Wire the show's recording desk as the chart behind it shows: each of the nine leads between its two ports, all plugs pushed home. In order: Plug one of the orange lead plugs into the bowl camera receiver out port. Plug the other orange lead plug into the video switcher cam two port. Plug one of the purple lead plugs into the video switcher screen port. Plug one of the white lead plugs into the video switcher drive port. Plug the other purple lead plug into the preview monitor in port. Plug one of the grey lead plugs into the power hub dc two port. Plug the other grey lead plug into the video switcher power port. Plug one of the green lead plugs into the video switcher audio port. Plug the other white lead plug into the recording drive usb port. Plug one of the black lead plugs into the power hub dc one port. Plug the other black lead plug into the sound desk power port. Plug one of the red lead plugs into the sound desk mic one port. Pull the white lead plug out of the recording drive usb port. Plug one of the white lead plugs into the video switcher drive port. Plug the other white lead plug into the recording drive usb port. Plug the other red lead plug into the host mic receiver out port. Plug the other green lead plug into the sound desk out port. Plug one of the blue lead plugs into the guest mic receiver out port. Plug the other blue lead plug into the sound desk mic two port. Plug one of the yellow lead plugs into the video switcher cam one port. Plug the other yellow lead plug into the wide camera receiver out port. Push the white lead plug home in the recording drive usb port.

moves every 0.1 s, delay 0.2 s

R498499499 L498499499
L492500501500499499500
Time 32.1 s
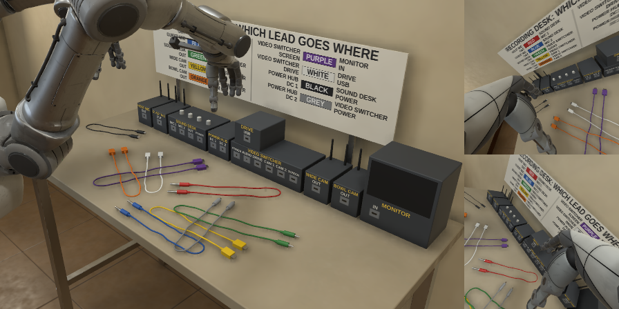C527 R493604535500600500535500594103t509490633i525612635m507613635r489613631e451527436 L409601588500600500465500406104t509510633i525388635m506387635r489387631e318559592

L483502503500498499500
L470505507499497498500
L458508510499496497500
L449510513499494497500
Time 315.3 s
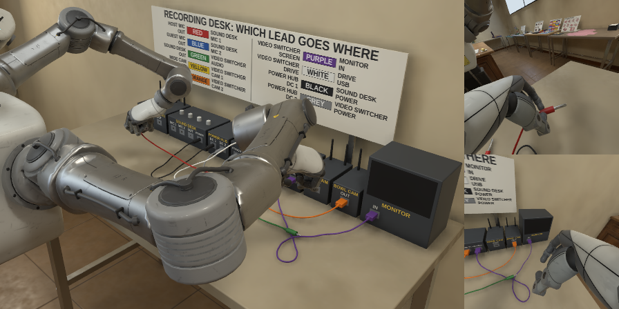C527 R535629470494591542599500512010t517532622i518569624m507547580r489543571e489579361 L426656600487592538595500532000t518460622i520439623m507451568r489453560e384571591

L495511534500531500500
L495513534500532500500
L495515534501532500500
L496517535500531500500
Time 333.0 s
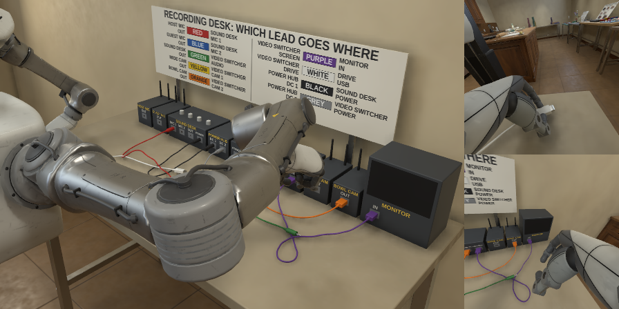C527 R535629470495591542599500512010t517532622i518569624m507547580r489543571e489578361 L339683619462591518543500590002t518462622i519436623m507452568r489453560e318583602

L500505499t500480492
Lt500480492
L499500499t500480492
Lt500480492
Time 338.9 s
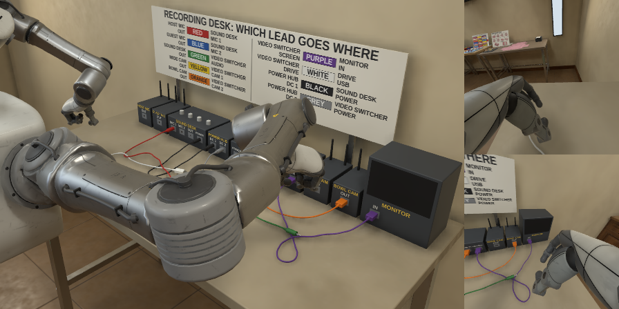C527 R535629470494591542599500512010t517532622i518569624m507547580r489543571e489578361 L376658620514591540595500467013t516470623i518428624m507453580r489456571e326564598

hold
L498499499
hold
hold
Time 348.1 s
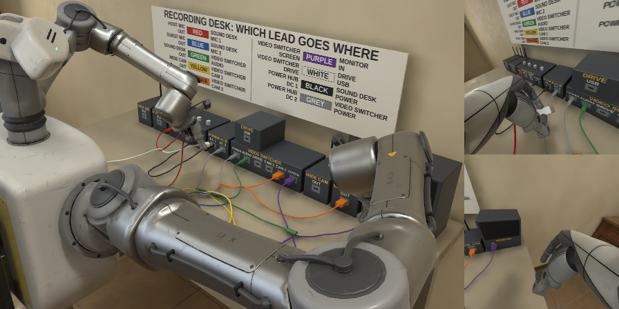C527 R571629436494591542599500512010t517532622i518569624m507547580r489543571e525578327 L483656573540590515536500407003t517464622i519437623m507451567r489454560e403565562

L543523483500471500500t502479492
L541529489500474500500t502479492
L536530496501480499500t502479491
L528528506501489499500t502479491
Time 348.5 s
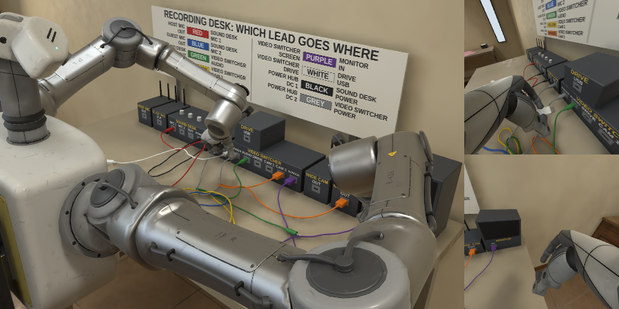C527 R572629436494591542599500512010t517532622i518569624m507547580r489543571e525578327 L501665567530591530570500429003t517463622i519437623m507451567r489454560e433577552

L520524514500496499500t502479491
L514517516t502479491
L510511513t502479491
L507506509501501499500t502479491
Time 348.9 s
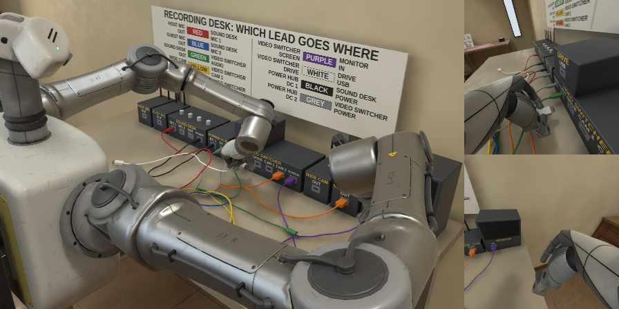C527 R571629436495591542599500512010t517532622i518569624m507547580r489543571e525578327 L511675571526591533578500437003t517463622i519437623m507451567r489454560e443590546

L505504507t502479491
L503502505t501483494i503516492
L501500503t501488496i502511495r500499500
Lt500491497i500509496
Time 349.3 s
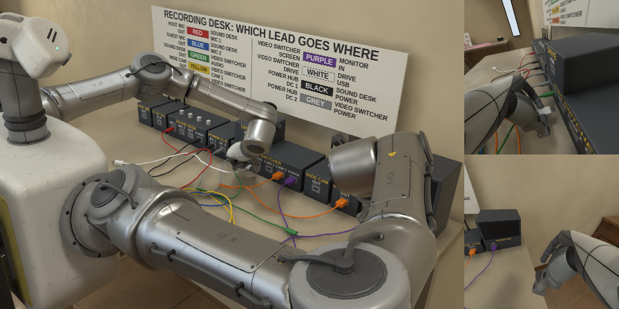C527 R571629436494591542599500512010t517532622i518569624m507547580r489543571e525578327 L514677574527590533578500437003t517463622i520437623m507451567r489454560e445593544

Lt501491497i500509496
Lt500491497
Lt501490497
Lt500490497
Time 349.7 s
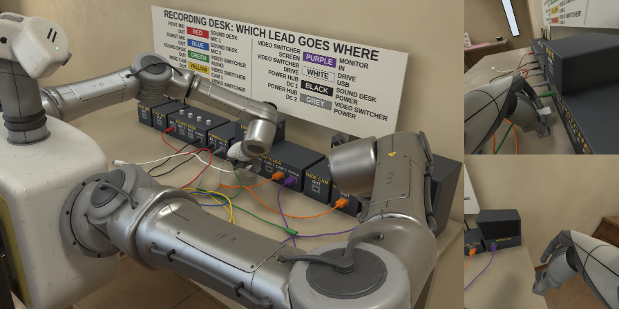C527 R571629436494591542599500512010t517532622i518569624m507547580r489543571e525578327 L514677575527590533577500437004t517464622i519436623m507451567r489453560e445593544

Lt500490497
Lt500490497
Lt500490497
L498499500t500490497
Lt500490497
L498499500t500490497
Lt500490497
Lt500490497
Lt500490497
L500499502t500490497
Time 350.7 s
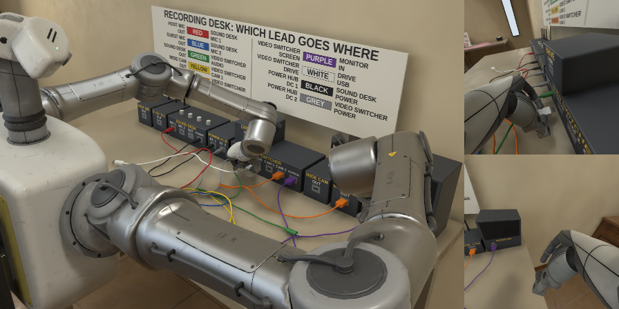C527 R571629436494591542599500512010t517532622i518569624m507547580r489543571e525578327 L514677575527590533577500437004t517464622i519436624m507451567r489453560e445593545

L503498505500499500500t500490497
L505499506t500490497
L505499506t500490497
L503499505t500490497
L501499503t500490497
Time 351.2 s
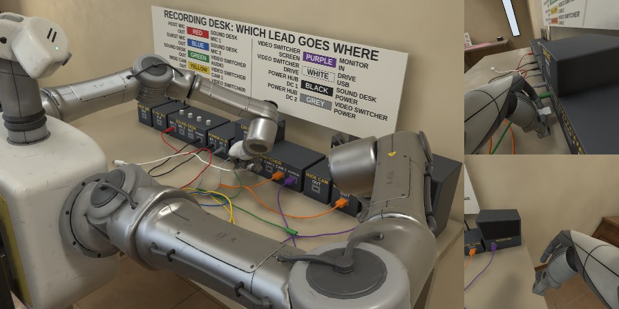C527 R571629436494591542599500512010t517532622i518569624m507547580r489543571e525578327 L516677577527590533578500437004t517464622i519436624m507451567r489453560e446594543

L500499502t500490497
Lt501488495i502512494
Lt501485495i502514493
Lt501483494i502516492
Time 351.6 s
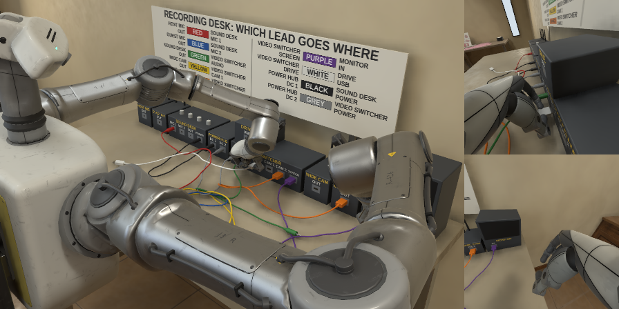C527 R571629436495591542599500512010t517532622i518569624m507547580r489543571e525578327 L516677578527590533578500437004t517464622i519436624m507451567r489453560e447595543

Lt502481493i504518490
L500500502501500499500t502479491i504520489
L501500502502500499500t502479491
L502500503502500498500t502479491
